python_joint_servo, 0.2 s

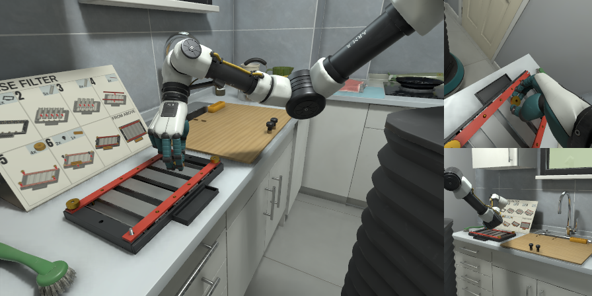R joints 24 36 93 70 -96 -57, 473 -342 86, 1 0 -100, 38 93 1, 17, tips 15 32 124, 24 63 125, 6 63 125, -10 43 56, -22 42 51. Torso joints 356. Base. Camera 486 179 359, -20 -88 -43, -97 23 -2
arm.servo_j([0.419, 0.630, 1.618, 1.223, -1.676, -0.996])
arm.gripper.move(0.017)
arm.move_thumb(0.015, 0.032, 0.124)
arm.move_index(0.024, 0.063, 0.125)
arm.move_middle(0.006, 0.063, 0.125)
arm.move_ring(-0.010, 0.043, 0.056)
arm.move_little(-0.022, 0.042, 0.051)
torso.move(0.356)
base.move(0.000, 0.000, 0.000)

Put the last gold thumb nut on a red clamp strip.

arm.servo_j([0.416, 0.634, 1.621, 1.228, -1.675, -0.994])
arm.gripper.move(0.002)
arm.move_thumb(0.017, 0.047, 0.119)
arm.move_index(0.022, 0.055, 0.123)
arm.move_middle(0.006, 0.056, 0.122)
arm.move_little(-0.021, 0.041, 0.052)
base.move(0.025, 0.028, 0.093)
